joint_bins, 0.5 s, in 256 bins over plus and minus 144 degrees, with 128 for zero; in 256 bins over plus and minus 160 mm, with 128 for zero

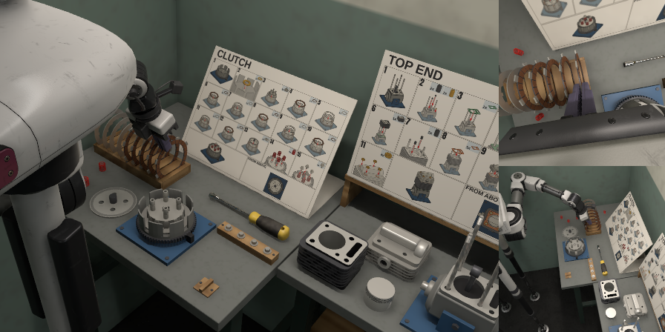R joints -80 95 94 128 -77 -66 -41, 688 88 918, 38 -7 -92, -19 -98 0, 4. Torso joints 652. Base. Camera -182 -522 1643, 74 33 -59, 45 -89 6

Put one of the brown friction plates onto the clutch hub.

128 129 127 128 126 128 128 1 126 128 128 128
